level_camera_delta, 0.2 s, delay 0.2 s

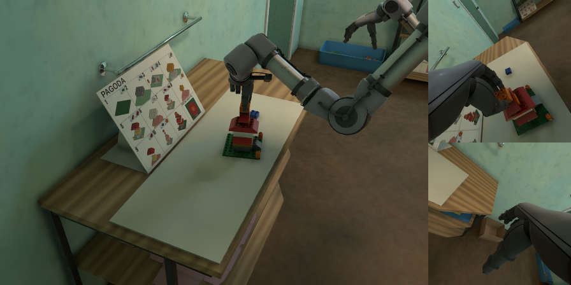R 582 591 1481, 6 100 8, -78 -1 63, 96, tips 15 -12 123, 26 105 124, 5 106 125, -16 106 122, -40 102 103. L 102 641 1088, 0 100 1, -17 1 -99, 26, tips 15 -25 124, 22 -66 125, 5 -66 125, -12 -43 56, -28 -40 51. Base. Camera 1583, 0 59 81, 100 0 0

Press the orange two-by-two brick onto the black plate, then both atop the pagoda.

R500500500t500500500i500500500r500500500 L501502501499500500485t502469489i499517495m500513495r500500500l500500500 B500500500
